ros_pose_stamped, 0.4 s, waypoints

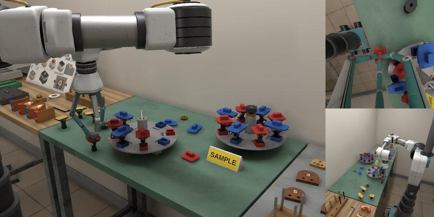R 310 -63 62, -1 1 -100, 75 -66 -1, 7, tips 0 -11 199, 11 6 198, -7 3 199. Base. Camera -133 -880 496, 63 69 -36, 73 -68 -3
pose: {position: {x: 0.3096, y: -0.0627, z: 0.0620}, orientation: {x: -0.911, y: -0.413, z: 0.003, w: 0.005}}
gripper: {position: 0.0075}
thumb: {thumb_x: 0.0000, thumb_y: -0.0107, thumb_z: 0.1988}
index: {index_x: 0.0109, index_y: 0.0061, index_z: 0.1984}
middle: {middle_x: -0.0065, middle_y: 0.0031, middle_z: 0.1990}
base: {forward: 0.0000, left: 0.0000, turn_left: 0.000}

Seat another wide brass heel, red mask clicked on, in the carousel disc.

pose: {position: {x: 0.3090, y: -0.0627, z: 0.0479}, orientation: {x: -0.911, y: -0.413, z: 0.004, w: 0.005}}
gripper: {position: 0.0000}
thumb: {thumb_x: 0.0010, thumb_y: 0.0016, thumb_z: 0.1945}
index: {index_x: -0.0031, index_y: -0.0047, index_z: 0.1920}
middle: {middle_x: 0.0067, middle_y: -0.0048, middle_z: 0.1938}
base: {forward: 0.0000, left: 0.0001, turn_left: 0.000}
